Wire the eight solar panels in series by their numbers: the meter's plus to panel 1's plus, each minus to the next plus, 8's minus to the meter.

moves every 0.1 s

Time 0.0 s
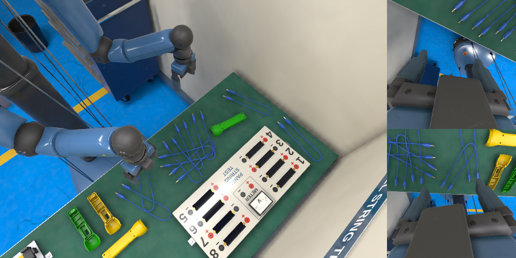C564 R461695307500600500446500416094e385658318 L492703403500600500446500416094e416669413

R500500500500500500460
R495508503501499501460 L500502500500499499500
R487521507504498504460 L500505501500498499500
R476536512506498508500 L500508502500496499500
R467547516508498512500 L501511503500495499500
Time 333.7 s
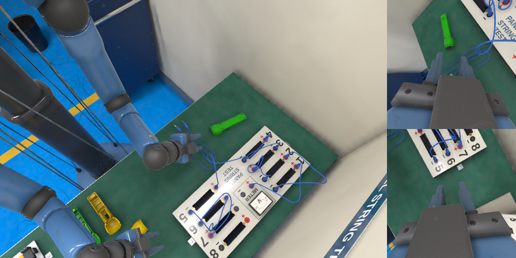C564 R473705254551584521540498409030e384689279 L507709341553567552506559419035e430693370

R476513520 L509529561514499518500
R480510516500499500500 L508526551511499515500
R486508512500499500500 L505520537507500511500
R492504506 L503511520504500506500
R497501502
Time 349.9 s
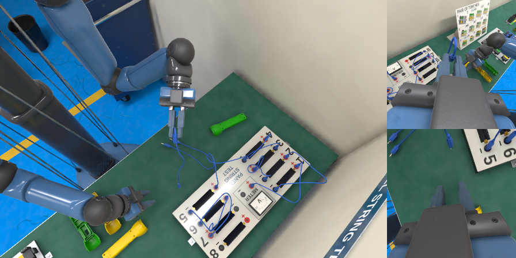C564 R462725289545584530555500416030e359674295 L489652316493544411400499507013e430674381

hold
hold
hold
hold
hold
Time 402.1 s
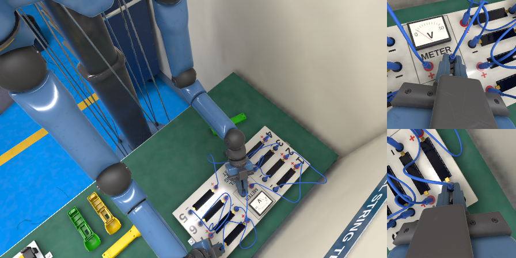C564 R526743247553583520536500407011e444672293 L550743297520571433404501473013e491693401

hold
hold
hold
hold
L500500501
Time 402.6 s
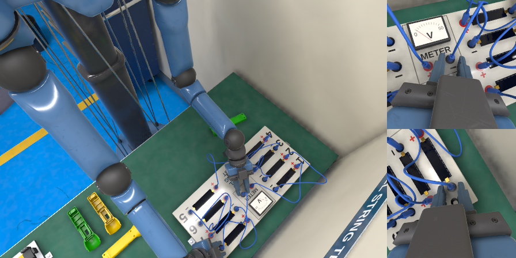C564 R526743247553583520536500407027e444672293 L550742297520571432404501473028e491693401

R499499500500500500513 L501498501500500500513
R497490499 L500488500
R493478497 L500475499
R489466496 L500461500
R486458495 L500451500
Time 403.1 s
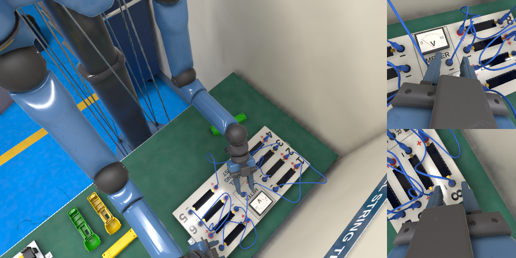C564 R522731246553583520536500407040e441675295 L550729297520571432404501473041e491693401

R485454494 L499448501
R484453494 L499448504
R480452493 L496449512
R474451492 L492452521502500499500
R467454496500499498500 L486459525505497496500
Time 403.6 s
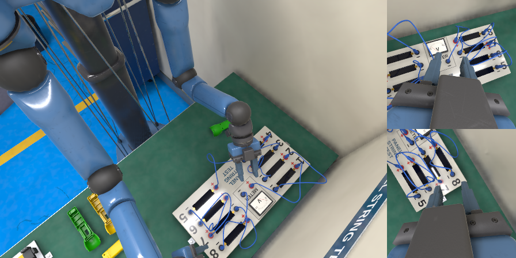C564 R511705242553582519536499407040e436677294 L548701304522572434404504472041e492693400

R461462502498498497500 L481467525508494492500
R458475511497498497500 L476477522507491485500
R459488520497498496500 L475485519504489479500
R461499527497499496500 L476489521497492477500
R463508532497500497500 L479491526488497477500
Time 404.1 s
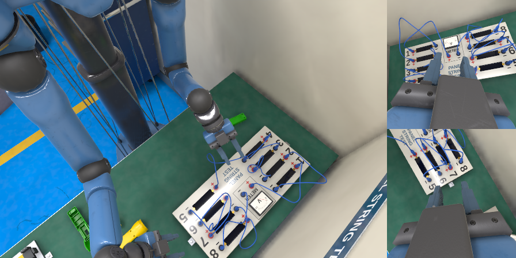C564 R489696251558580515537491408040e423685303 L535691316554561442416534458041e483694412

R464516538498501498500 L482493532480501484500
R465520541499502499500 L485493536476504494500
R471520538500502500500 L490494533477503502500
R477519530501502501500 L495496525481501506500
R486514518 L498499514488500505500
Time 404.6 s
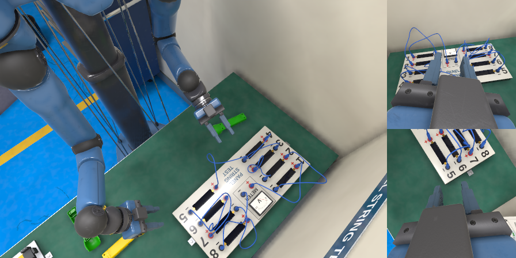C564 R473706271559580512533489406040e409694328 L529688332555533423417520449041e470685449

R493509508501501501500 L499500506495499502500
L500500501498499501500
R500501500
hold
hold
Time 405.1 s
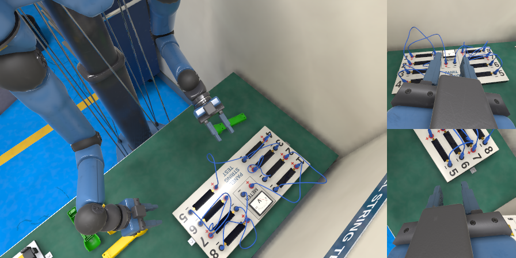C564 R472708272559580512533490406040e408694331 L529688333555531423417517447041e468683451

hold
hold
hold
hold
hold
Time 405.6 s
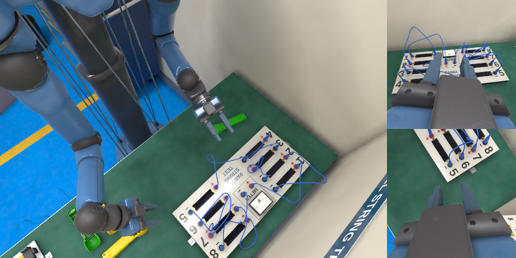C564 R472708272559580512533490406040e408694331 L529688333555531423417517447041e468684452

hold
hold
L500500500
hold
hold
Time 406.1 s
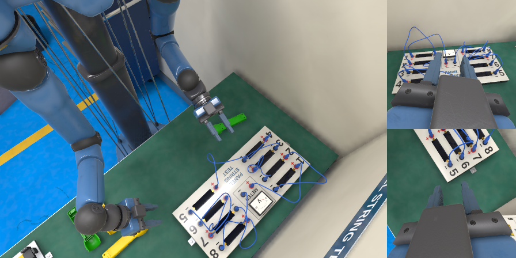C564 R472708272559580512533490406040e408694331 L529688333555531423417517447041e468684451

hold
hold
hold
hold
hold
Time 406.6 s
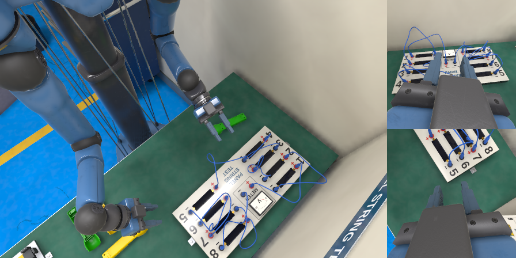C564 R472708272559580512533490406040e408694331 L529688333555531423417517447041e468684451

done
